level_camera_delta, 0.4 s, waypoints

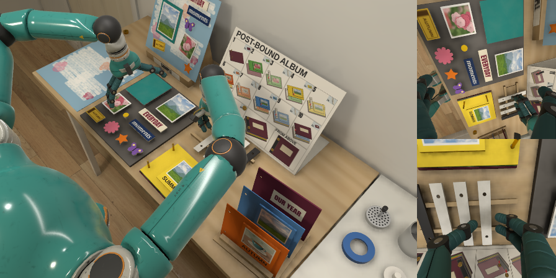R 16 910 747, 1 100 1, -69 0 72, 30, tips 0 -24 145, 12 23 147, -12 23 146. L -216 793 814, 19 98 5, 86 -19 48, 126, tips 0 94 133, 12 -93 134, -12 -93 134. Base. Camera 963, 0 79 62, 100 -1 0

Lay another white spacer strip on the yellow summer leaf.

R500534500501500501500t500500500i500500500m500499500 L500500500500500500500t500500500i500500500m500500500
